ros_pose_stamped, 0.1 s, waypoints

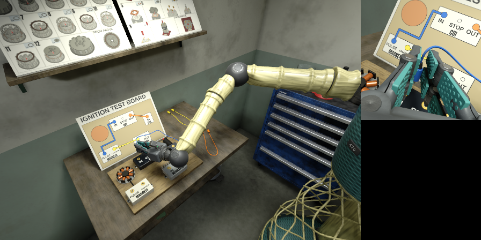R 1037 -93 137, 90 -39 -19, -39 -92 0, 12. Camera 734 532 803, 12 -79 -61, -99 -12 -3
pose: {position: {x: 1.0368, y: -0.0931, z: 0.1375}, orientation: {x: 0.755, y: -0.156, z: 0.624, w: 0.126}}
gripper: {position: 0.0116}

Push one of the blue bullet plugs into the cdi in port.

pose: {position: {x: 1.0501, y: -0.0823, z: 0.1156}, orientation: {x: 0.754, y: -0.152, z: 0.627, w: 0.125}}
gripper: {position: 0.0004}
